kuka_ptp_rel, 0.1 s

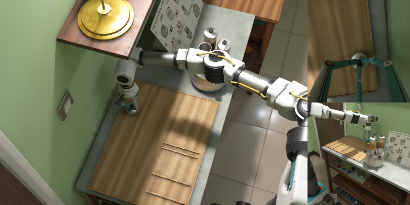R joints 70 30 -75 35 -105 79 -134, 698 -307 57, 0 0 -100, 75 -67 0, 11, tips 0 -9 199, 12 7 199, -12 7 199. Torso joints 473. Base. Camera 277 490 1747, 17 -44 -88, -96 -29 -4

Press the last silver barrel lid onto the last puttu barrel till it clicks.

PTP_REL {A1 1.03, A2 3.81, A3 0.12, A4 5.79, A5 0.61, A6 2.29, A7 1.86}
GRIP(0.0)
